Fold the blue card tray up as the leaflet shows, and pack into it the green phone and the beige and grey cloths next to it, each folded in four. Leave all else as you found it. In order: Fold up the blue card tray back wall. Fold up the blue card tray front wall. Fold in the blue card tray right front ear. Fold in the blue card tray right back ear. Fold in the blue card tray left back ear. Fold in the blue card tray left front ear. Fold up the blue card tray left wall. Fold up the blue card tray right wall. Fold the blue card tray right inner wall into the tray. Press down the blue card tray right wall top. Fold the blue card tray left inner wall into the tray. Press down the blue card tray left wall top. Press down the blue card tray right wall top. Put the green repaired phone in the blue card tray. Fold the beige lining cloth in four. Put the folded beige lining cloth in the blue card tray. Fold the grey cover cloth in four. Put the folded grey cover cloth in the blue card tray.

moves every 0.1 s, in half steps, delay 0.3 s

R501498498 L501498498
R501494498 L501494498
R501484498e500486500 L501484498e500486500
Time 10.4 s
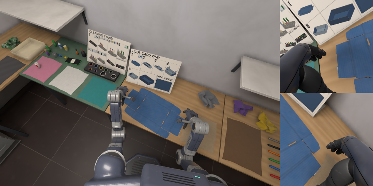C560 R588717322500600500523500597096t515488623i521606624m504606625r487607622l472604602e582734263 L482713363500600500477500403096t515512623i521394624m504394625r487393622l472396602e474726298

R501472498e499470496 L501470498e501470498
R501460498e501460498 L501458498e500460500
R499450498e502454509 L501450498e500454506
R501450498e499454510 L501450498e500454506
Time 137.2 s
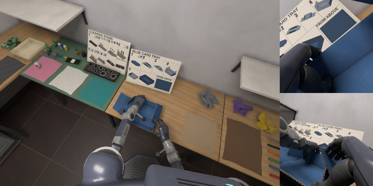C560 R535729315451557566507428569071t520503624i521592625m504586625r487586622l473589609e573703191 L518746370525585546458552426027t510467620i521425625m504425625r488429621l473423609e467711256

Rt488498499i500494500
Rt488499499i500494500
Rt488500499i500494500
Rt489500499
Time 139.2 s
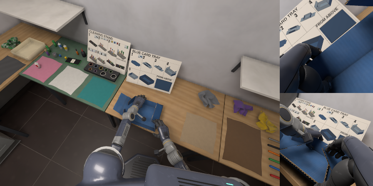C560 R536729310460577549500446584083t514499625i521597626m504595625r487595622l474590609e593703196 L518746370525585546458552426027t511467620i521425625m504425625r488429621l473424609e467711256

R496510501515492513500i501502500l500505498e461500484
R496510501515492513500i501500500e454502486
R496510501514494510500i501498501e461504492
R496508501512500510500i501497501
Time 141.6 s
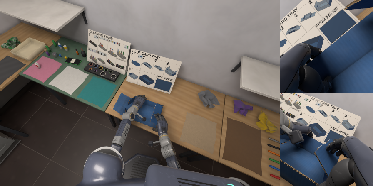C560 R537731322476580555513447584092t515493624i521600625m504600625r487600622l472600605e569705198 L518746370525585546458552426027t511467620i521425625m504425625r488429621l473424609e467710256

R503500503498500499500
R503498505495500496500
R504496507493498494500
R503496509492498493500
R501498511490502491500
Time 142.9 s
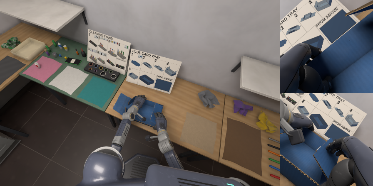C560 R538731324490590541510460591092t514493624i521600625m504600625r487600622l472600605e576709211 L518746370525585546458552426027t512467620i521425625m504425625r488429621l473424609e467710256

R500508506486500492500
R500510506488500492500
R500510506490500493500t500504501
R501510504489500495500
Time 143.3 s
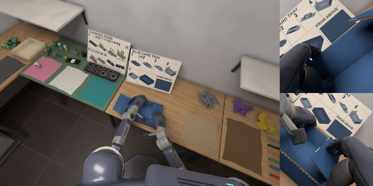C560 R538732325496594533508468594091t514494624i521599625m504600625r487600622l472600605e580711219 L518746370525585546458552426027t512467620i521425625m504425625r488429621l473424609e467710256

R501510504
R501508504m499501501
hold
Rt500504501 Ll500501500
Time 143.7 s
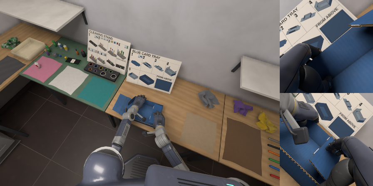C560 R537732325500596528507472596090t514494624i521599625m504599625r487600622l472600605e581711224 L518746370525585546458552426026t512466620i521426625m504425625r488429621l473424609e467710256

Rt501504501
Ri501501501
R502508501500498500500 Ll500501500
R502510499504496499500
R503512497509496498500t501503501l500501499
R502514494513494498500t500505501i500499500m501499500r500496500l500497502
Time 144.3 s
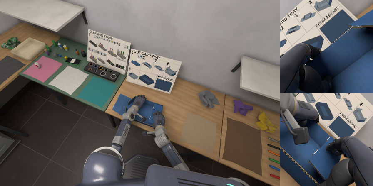C560 R537733325500596528507472596091t514494625i521600626m504601625r487600622l472600605e581711224 L518746370525585546458552426026t512466620i521426625m504425625r488429621l473425609e467710256

R502514492517492499500t499511502i500495501m501496500
R501514490519490499500t499518502i500491502m501494500
R502516488517486499500t499519502i500491502m500495500
R504518487515484500500t499515501i500494501
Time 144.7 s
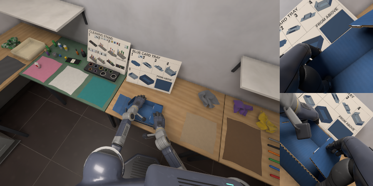C560 R538734324500593537502463593091t516496625i521601626m504601625r487599622l472599605e578710213 L518746370525585546458552426026t512466620i521426625m504425625r488429621l473425609e467710256

R506520487515482500500t499509500i500497500r500499500l500499501
R507520490515482500500t498502500i501500500m500501500
R507520490514482502500t497497499i501502499m500502500
R507520490512482502500t497495499i501501499r500498500l500499500
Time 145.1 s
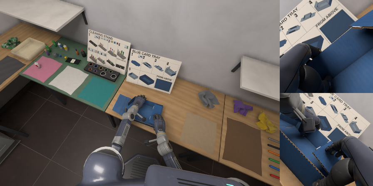C560 R538735322496588548494452588075t518505627i520595627m504595625r487597622l472597606e574708204 L518746369525585546458552426026t512466620i521426625m504425625r488429621l473425609e467710256

R507516490510480501500t498495499
R508512494506480500500t499495499i501500499
R507508498500482500500t499491499i501505498m500502500r500506500l499506497
R507508498498486499500i501505498m500503500
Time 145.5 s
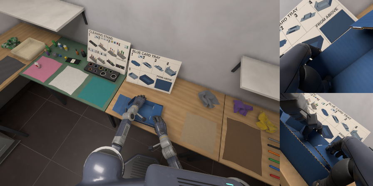C560 R539737320487581557483441579080t516504626i520598626m504598625r487595622l473593608e578705197 L518746370525585546458552426026t512466620i521426625m504425625r488429621l473425609e467710256

R506506500496486499500i501505498
R506506500496486499500i501504498l499506497
R506504502496484499500i501502498
R507504504498484499500i501503497
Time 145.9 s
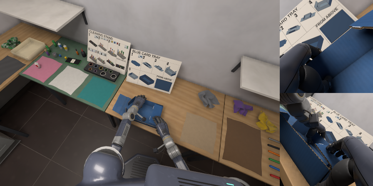C560 R540738319479579557473439575092t515495625i521602625m504600625r487600622l473594607e593705202 L518746370525585546458552426026t512466620i521426625m504425625r488429621l473425609e467710256

R507506506498482499500i501505497
R508506507499480498500i501503497l499503499
R507504511501478498500t500503501i500496502r500495500l499500500
R507504512500478500500t500507502i499491504m500496501
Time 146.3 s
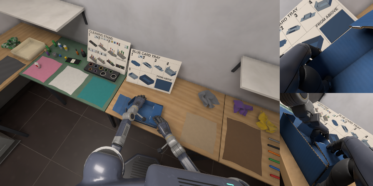C560 R542738319473580553464440572095t515494625i521604624m504602625r487600622l473596606e609703211 L518746370525585546458552426026t512466620i521426625m504425625r488429621l473425609e467710256

R506500514501480502500
R505500512501486502500e522486530
R504504507498490499500t500502500e503500511
R502506507498490499500
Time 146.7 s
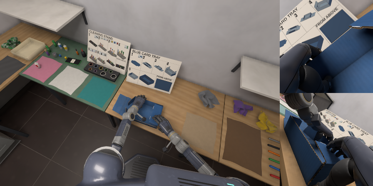C560 R543738321465580549453440565089t515498626i521602625m504601625r487596622l472596606e623696223 L518746370525585546458552426026t512466620i521426625m504425625r488429621l473425609e467710256

R504506507498490499500e486510498
R505508510499488498500e482512499
R508508515499482498500i500497501e472520504
R506508514498484499500t500501500e461524499
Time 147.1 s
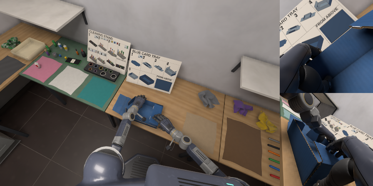C560 R543738323460579546448439560083t515501626i521600626m504599626r487596622l472596606e621697224 L518746370525585546458552426026t512466620i521426625m504425625r488429621l473425609e467710256

Re457524489
R501508502m500499500e457522483
Re455520482
Ri499497500e452520486
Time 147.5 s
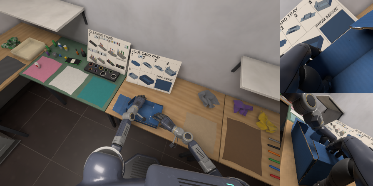C560 R544738325455579542442438554083t515501626i521600626m504599626r487596622l472596606e616701223 L518746370525585546458552426026t512466620i521426625m504425625r488429621l473425609e467710256

Re450518487
Re449516489
Re448514491
R502508501e450514493
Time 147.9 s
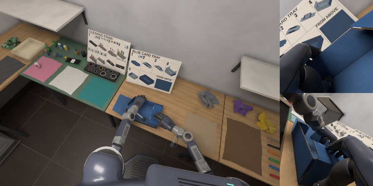C560 R544738325455579542442438554082t515502626i521600626m504599625r487596622l472596606e602707218 L518746370525585546458552426025t512466620i521426625m504425625r488429621l473425609e467710256

Re453510496
Re457508497
Re463506499
R503506505499496498500
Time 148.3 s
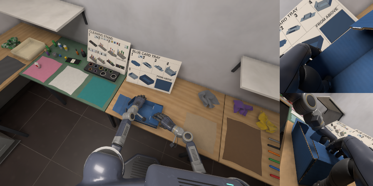C560 R544738325455579542442438554083t515502626i521600625m504600625r487596622l472596606e592709216 L518746370525585546458552426025t512466620i521426625m504425625r488429621l473425609e467710256

R507506517497488495500
R511506524493482494500m500499500e379504574
R510508530492480493500
R509506534492480491500
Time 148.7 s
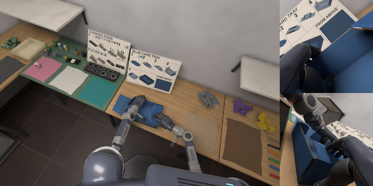C560 R544738325454579541440438552083t515502626i521600625m504599625r487596622l472596606e580711220 L518746369525585546458552426025t512466620i521426625m504425625r488429621l473425609e467710256

R508504530491482487500
R507504525489484482500
R506504523487488479500
R504504520487490479500
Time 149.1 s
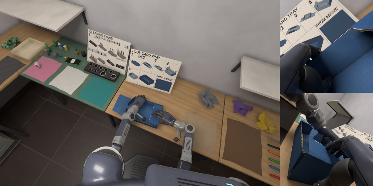C560 R546738331452581533432442545083t515502626i521600625m504600625r487596622l472596606e563709235 L518746369525585546458552426025t512466620i521426625m504425625r488429621l473425609e467710256

R503504518487490479500
R504504516487490479500
R503504511489492480500t500501500i499496501m500497501r500499500l501499500
R502504507491494483500t500502500i499495501
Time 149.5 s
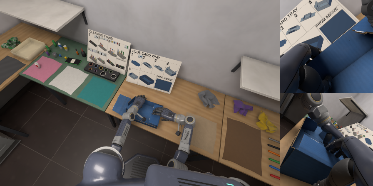C560 R547737335459589523421453540083t515502626i521600625m504600625r487596622l472596606e559705248 L518746369525585546458552426025t512466620i521427625m504425625r488429621l473425609e467710256

R502506507492494485500t500504500i499495501m499496501
R503506505493496489500t500504500i499494501
Rt500505500i499493501m499496500r500499500l500500501
Rt500505500i499493501
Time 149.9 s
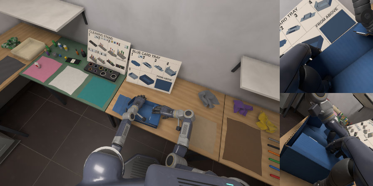C560 R547736337470594514413467537081t515504626i522599626m505599625r487595622l473595606e559702256 L518746369525585546458552426025t512466620i521427625m504425625r488429621l473425609e467710256

Rt500505500i499493501m500496500
R504510499t500505500i499493501
Rt500505500i499492501m500496500
Rt500505500
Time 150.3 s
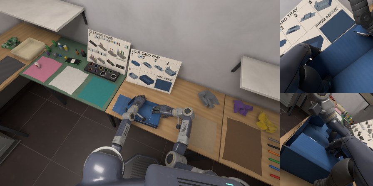C560 R547736337472595512412469536074t515509626i522597626m504598625r487594622l473595607e558702257 L518746369525585546458552426025t512466620i521427625m504425625r488429621l473425609e467710256

Rt500504500i499491501m500495500
Rt500504500
Rt500504500i499490502
Rt500505500m500495501
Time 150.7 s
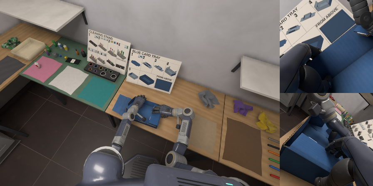C560 R547736338472595512412469536067t515515626i522597626m505598625r487594622l473595607e558702256 L518746369525585546458552426025t512466620i521427625m504425625r488429621l473425609e467710256

Rt500505499i499489501m500494500
Rt500505499
Rt501506499i499488501
Rt502521494i499476498m499482499r500495500l500496502
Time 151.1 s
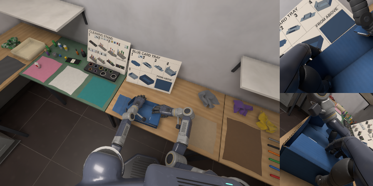C560 R547736338472595512412470536063t515519626i522596626m505597626r487594622l473595607e558702256 L518746369525585546458552426025t512466620i521427625m504425625r488429621l473425609e467710256

Ri499476498m499482499r500486500l500487502
Rt501518494m500484499r500485500l500486502
R500506500497500495500m500489499r500485500l500486500
R500506500498500493500t500508498i500492499r500489500l500491500
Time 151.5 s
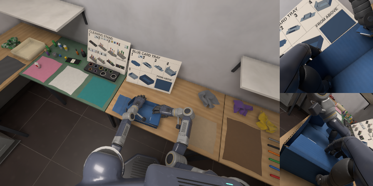C560 R547736338472595512412470536055t516521625i521590626m504592625r487593622l473594607e558702256 L518746369525585546458552426025t512466620i521427625m504425625r488429621l473425609e467710256

R502506499496500493500t499503499i500496499m500496500l500494500
R502506499497498491500t499501500i500498500
R504506499495498488500i500498500m500498501r500497499l500497500
R507508498495500488500t499501500l500497500
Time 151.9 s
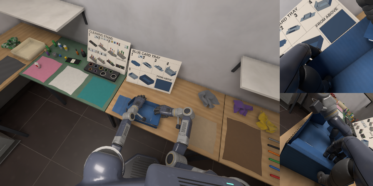C560 R549738337476596511411474537034t516527623i521575625m504576624r487574622l473576609e559702256 L518746370525585546458552426025t512466620i521427625m504425625r488429621l473425609e467710256

R507510498495500490500i500497500
R507510498495498490500t500502500i500495500m500496500r500499500l500498500
R507510498497498491500l500498500
R507510498496500493500t500502500
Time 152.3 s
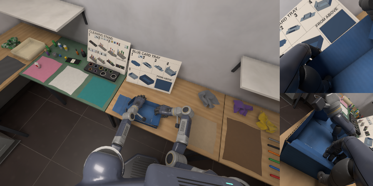C560 R549738337482598508409481537033t515527623i521574625m504575625r487572622l472572609e559702257 L518746370525585546458552426025t512466620i521427625m504425625r488429621l473425609e467710256

R507508496496500493500
Rr500499500
R505506497
Rm500498499
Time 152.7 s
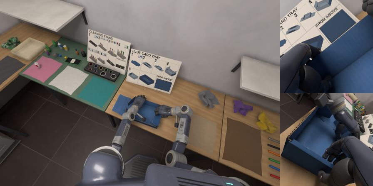C560 R550739337489599505408488536029t515529623i521572625m504573625r487571621l472570609e559701258 L518746370525585546458552426025t512465620i521427625m504425625r488429621l473425609e467710256

hold
hold
hold
Rm500498500
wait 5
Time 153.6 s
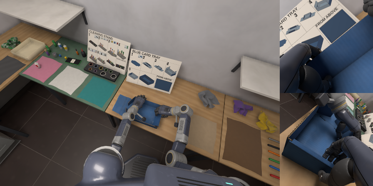C560 R550739337490599505407489536029t515529623i521572625m504573625r487571622l472570609e559701258 L518746370525585546458552426025t512465620i521427625m504425625r488429621l473425609e467710256

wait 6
R505508497
R505512497499500498500
R505514497497500495500
R505514497497500495500
R505514497497500495500
R505514497
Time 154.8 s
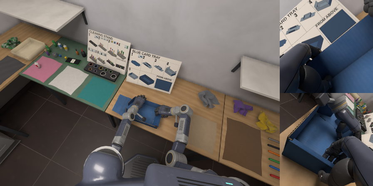C560 R550740337491599505407490536028t515529623i521572625m504572625r487571621l472570609e559701258 L518746370525585546458552426025t512465620i521427625m504425625r488429621l473425609e467710256

R505516497497500497500
R505516497497500495500
hold
R507510496497502497500
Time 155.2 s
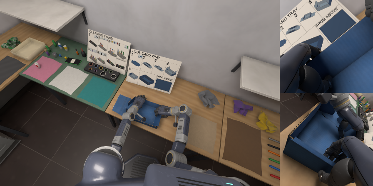C560 R550741337493600504407492536028t515529623i521572625m504572625r487571621l472570609e559701258 L518746370525585546458552426025t512465620i521427625m504425625r488429621l473425609e467710256

R507510496
R506510495497500497500
R506512495t500502500i500496500
Rt500503499i500496499r500499500
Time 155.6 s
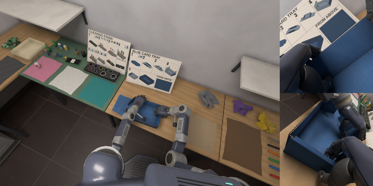C560 R550742337495600503407494536028t515529623i521572625m504572625r487571621l472570609e559701258 L518746370525585546458552426025t512465620i521427625m504425625r488429621l473425609e467710256

R506510495499500498500t500504499i500495499m500498500
Rt500504499m500497500
Rt501506499i500492499m500495499r500498500l500497500
Rt501506499m500495499
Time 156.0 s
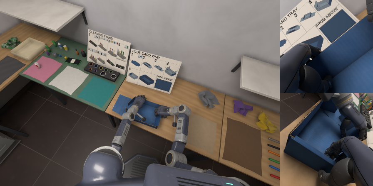C560 R550743337495600503407495536026t515531623i521571625m504572625r487571622l472570609e559701258 L518746370525585546458552426025t512465620i521427625m504425625r488429621l473425609e467710256

Rt501507498i500491498m500494499
Rt501509497i499490498m500494499r500498499l500498500
Rt501510497r500497499
Rt501510497i499490498m501494499
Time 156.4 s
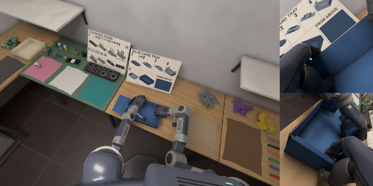C560 R550743337496600503407495536022t516534623i521570625m504570625r487570622l472567609e559701258 L518746370525585546458552426025t512465620i521427625m504425625r488429621l473425609e467710256

Rt501512497i500489498m501494499l500499500
Rt501513496m501493499
Rt501514495i500488497m500493498l500499500
R505506497t501516494i500487496m500492497l500498500
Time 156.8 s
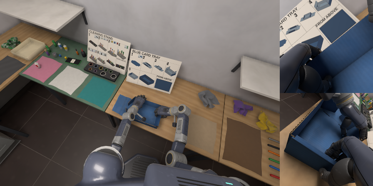C560 R550743337496600503407495536019t515535622i520568625m504569625r487569621l472566609e559701258 L518746370525585546458552426025t512465620i521427625m504425625r488429621l473425609e467710256

Rt502517494i500486496m500491497r501498500
R505510497
R505512497l501498500
R503516497t501515494i499488497m500493498r500498500
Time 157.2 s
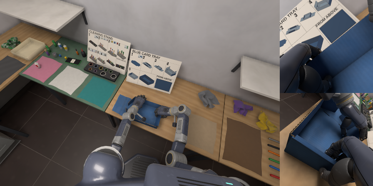C560 R550743337496600502407495536017t515536622i521567625m504568625r487568621l472564609e559701258 L518746370525585546458552426025t512465620i521427625m504425625r488429621l473425609e467710256

R503520497t501514495e494500498
R503522497t501513495i499489497
R503524497t501513496m500494499l500499500
R505528497r500498500
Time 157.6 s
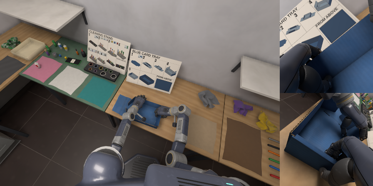C560 R550743337496600503407495536016t516536622i522566625m504567625r488567621l473564609e559701258 L518746370525585546458552426025t512465620i521427625m504425625r488429621l473425609e467710256

R505530497t501513496
hold
hold
Rt502517493i499489497m501495498r500498499
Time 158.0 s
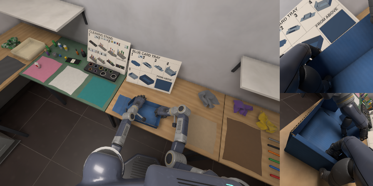C560 R550744337496600503407495536016t516535623i521565624m504566625r488566621l473563610e558701258 L518746369525585546458552426024t512465620i521427625m504425625r488429621l473425609e467710256

Rt503526488i499485495m501492497r500496499
Rt503527488i499484495
R506520495
R506518495497500497500m500492498
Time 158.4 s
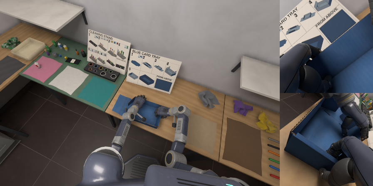C560 R550745337496600503407495536014t516535622i521564624m504565624r488565621l473563610e558701258 L518746369525585546458552426024t512465620i521427625m504425625r488429621l473425609e467710256

R506516495
R506514495
R507512496
R507512496497502497500
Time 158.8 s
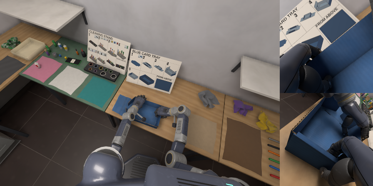C560 R551745337496600503407495536013t515537622i520564624m504565624r488565621l473563610e558701258 L518746369525585546458552426024t512465620i521427625m504425625r488429621l473425609e467710256

R507510496
R507508496497500497500
hold
hold
hold
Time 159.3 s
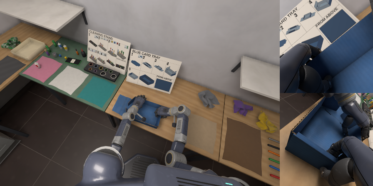C560 R551744337497600502407497536013t515537622i520564624m504565625r487565621l473563610e558701258 L518746369525585546458552426024t512465620i521427625m504425625r488429621l473425609e467710256

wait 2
R510508495499502502500
R512508493500502506500
R514508494502502507500i500483494m500491496r500496499
R514508494502502507500
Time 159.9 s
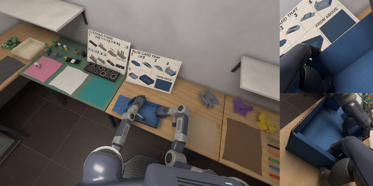C560 R551744337496600502407496535012t515538622i520565624m504565625r487565621l473563610e558701258 L518746370525585546458552426024t513465620i521427625m504425625r488429621l473425609e467710256

R512506493502502507500
R512506493502502507500
R512506495502502509500
R512506495502500509500t503522489m501490496r501495498l500497499
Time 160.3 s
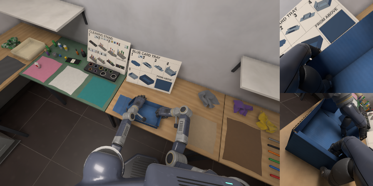C560 R552745336490599504407489535012t515538622i521565624m504565625r487565621l472564610e559702257 L519746369526585545458552426024t515465620i521427625m504425625r488429621l473425609e467710256

hold
hold
hold
R510504495500504500500
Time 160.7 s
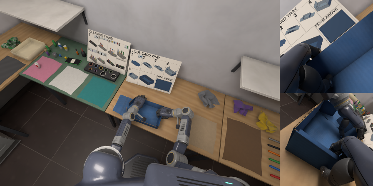C560 R553745336485599506407484534011t516539621i521565625m504565625r488565621l472565610e560702257 L519747369526585545458552426024t516465620i521427625m504425625r488429621l473425609e467710256

Rt503521491i499482494l501496499
R507504496
hold
hold
L506500495t499517505
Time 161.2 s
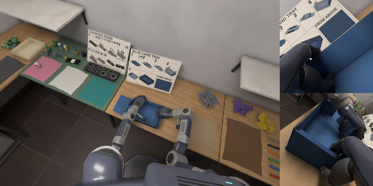C560 R553745336485599506408484535011t515539621i520565625m504565625r488565621l473565609e560702257 L519747369526585545458552426024t517464620i521427625m504425625r488429621l473425609e467710256

L505486497t499518505i500498500m500499500r500497500l500498500
R507504496500502500500 L506474500t499522504i500492500m500494500r500490500l500492500
L504466501t499513502i500496500m500498500r500494500l500495500
L501462502499502502500t499513500i500494500m500495500r500492500l500493500
Rr500497499l500499500 L499462502497506503500t499504500i500498500m500498500r500498500l500498500
